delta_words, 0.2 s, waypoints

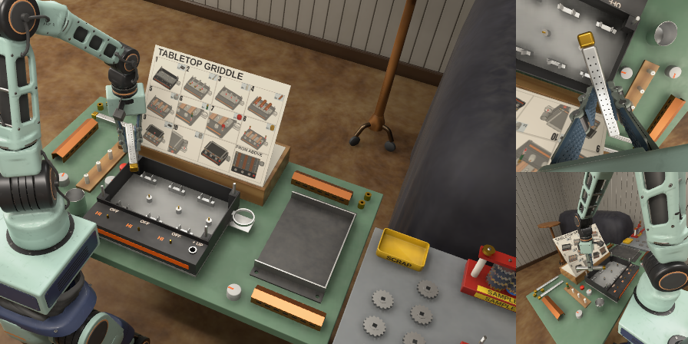R -271 1063 1169, 0 100 0, -97 0 -23, 21. Base. Camera 1241, 5 70 71, 100 -8 0

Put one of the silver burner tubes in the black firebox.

R right 37 down 3 near 34 cw 18 close 6
